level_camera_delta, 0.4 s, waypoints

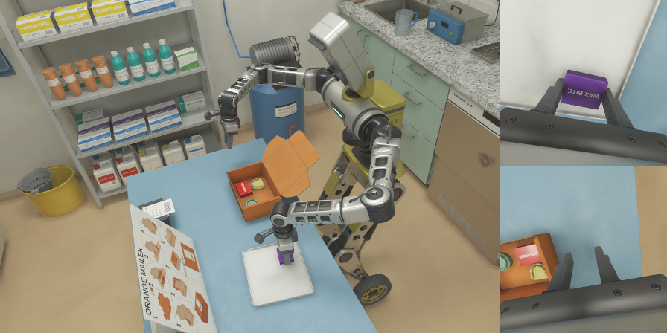R -210 1023 1315, -16 99 -5, -31 0 95, 35. L -11 1146 824, 0 100 0, -14 0 99, 59. Base. Camera 1165, -8 66 75, 99 11 0

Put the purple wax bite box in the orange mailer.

R500500500 L495456522500499500497 B500500500
